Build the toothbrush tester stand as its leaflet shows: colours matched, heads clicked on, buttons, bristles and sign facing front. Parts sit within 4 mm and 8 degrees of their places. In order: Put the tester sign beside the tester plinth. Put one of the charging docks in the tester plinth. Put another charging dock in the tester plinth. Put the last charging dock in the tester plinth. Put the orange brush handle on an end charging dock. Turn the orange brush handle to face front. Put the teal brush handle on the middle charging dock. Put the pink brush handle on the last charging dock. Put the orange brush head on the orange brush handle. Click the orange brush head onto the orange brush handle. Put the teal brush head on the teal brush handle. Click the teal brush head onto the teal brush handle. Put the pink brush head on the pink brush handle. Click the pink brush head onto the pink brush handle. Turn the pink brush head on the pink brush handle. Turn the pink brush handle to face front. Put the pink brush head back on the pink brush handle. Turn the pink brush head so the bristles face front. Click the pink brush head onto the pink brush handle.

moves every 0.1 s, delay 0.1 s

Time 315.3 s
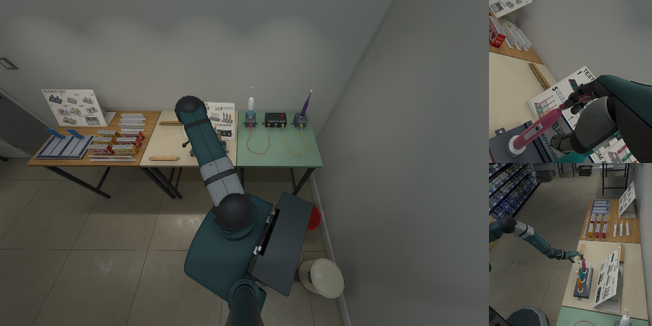C557 R412704435487595529457468585049t515515624i524580625m507578625e454587356 E436557

Ri498501501
hold
Ri498500500
Rm501500501
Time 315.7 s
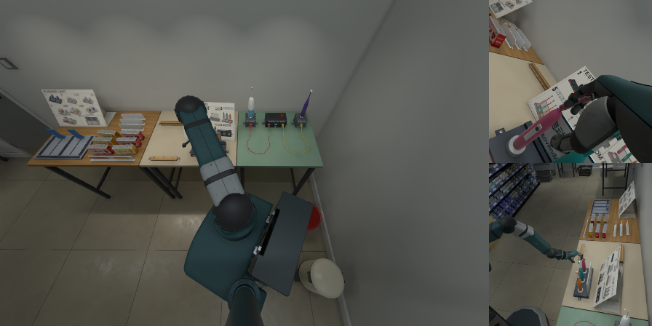C557 R412704435487595530457468585048t515515624i524580626m506577625e454587356 E436557

hold
Ri498500500
Rm501500500
hold
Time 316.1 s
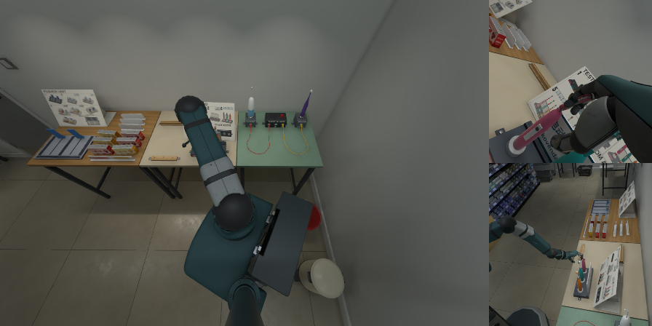C557 R412704435487595530457468584048t515515624i524580626m506577626e454587356 E436557

Ri498499499
Rm501501499
hold
hold
